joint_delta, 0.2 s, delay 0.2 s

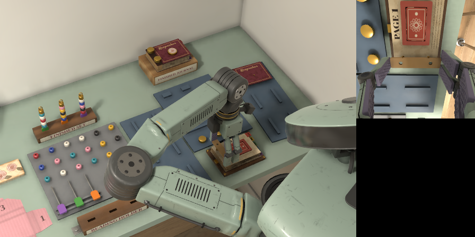R joints -34 104 81 129 73 88 16, 532 -194 62, 0 0 -100, -93 36 0, 81. Torso joints 618. Base. Camera -27 692 1328, 42 -52 -74, -76 -64 2

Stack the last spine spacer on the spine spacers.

R502491518506518490501495 B500500500
